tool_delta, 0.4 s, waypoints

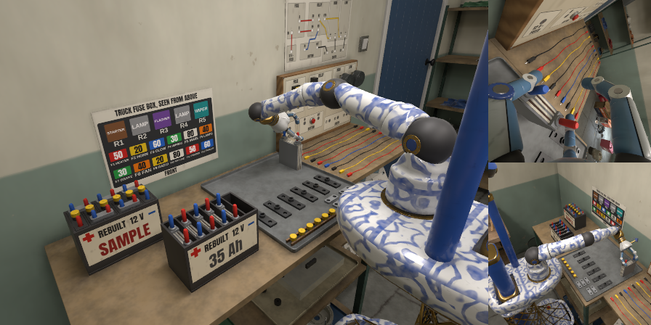R 205 484 1296, 66 51 55, 75 -43 -50, 82, tips 0 -55 147, 26 15 147, -54 32 146. Base. Camera 666, -2 45 90, 100 4 0

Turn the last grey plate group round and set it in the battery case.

R500500500500500500448t500526496i475486487m531481496 B500500500
